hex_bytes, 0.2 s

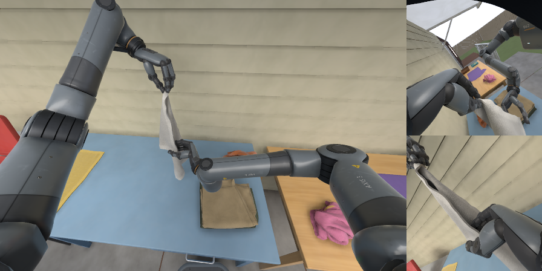R -130 444 394, -95 14 27, 27 0 96, 23, tips 17 26 123, 25 66 124, 6 66 124, -14 61 121. L -135 207 470, 22 96 -17, -95 25 17, 0, tips 19 -37 124, 24 -55 126, 6 -51 126, -13 -47 121. Base. Head 0 43. Camera 1623, 0 68 73, 100 0 0

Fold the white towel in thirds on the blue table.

7FF819807800800800D1A8018138007FD7E18008007E18008047D8801800800800800800800FFF800800800800800800800800800800800800800800800800800
